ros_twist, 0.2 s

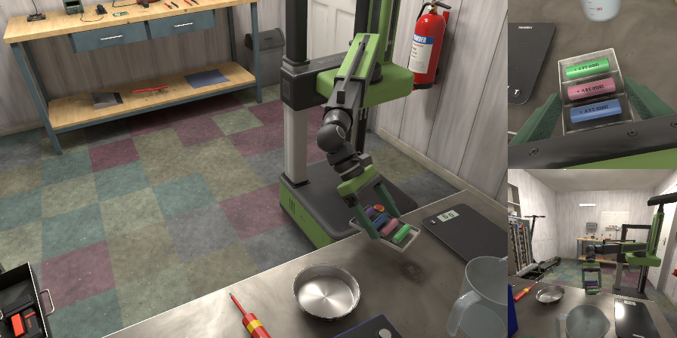R 704 -422 800, 66 24 -71, 34 -94 0, 89. Camera 1243 -987 1502, -76 31 -58, 42 91 -6

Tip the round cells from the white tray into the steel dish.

twist: {linear: {x: 0.001, y: 0.002, z: 0.102}, angular: {x: 0.00, y: 0.00, z: 0.00}}
gripper: {position: 0.084}
